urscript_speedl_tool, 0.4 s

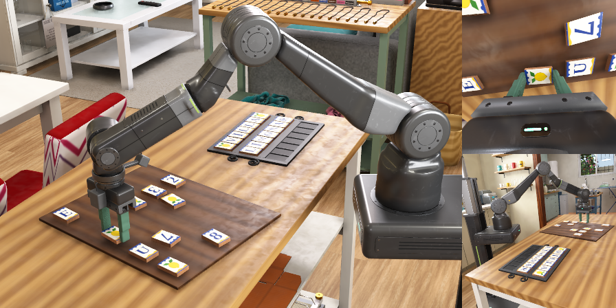R -275 799 1288, 0 100 0, 72 0 -69, 55. Camera 834, -1 43 90, 100 2 0

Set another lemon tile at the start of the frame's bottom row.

speedl(in_tool([0.129, -0.001, -0.063, 0.00, -0.01, -0.11]), a=5)
rq_move(159)
